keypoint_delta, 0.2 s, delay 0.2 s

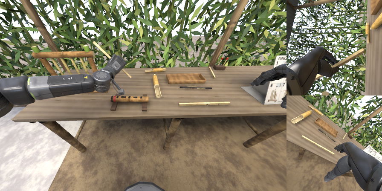R 446 229 257, 0 100 0, 6 0 100, 96, tips 15 -12 123, 21 106 124, 4 106 125, -13 107 122, -28 104 102. L -154 258 554, -31 36 88, -71 52 -47, 8, tips 15 -32 124, 21 -55 126, 4 -55 125, -13 -54 121, -27 -52 109. Base. Camera 484, -1 68 73, 100 1 0

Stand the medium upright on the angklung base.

R500500500 L480515454532469523528484508t499489497i499507498m500501500r501501500l499500501 B500500500
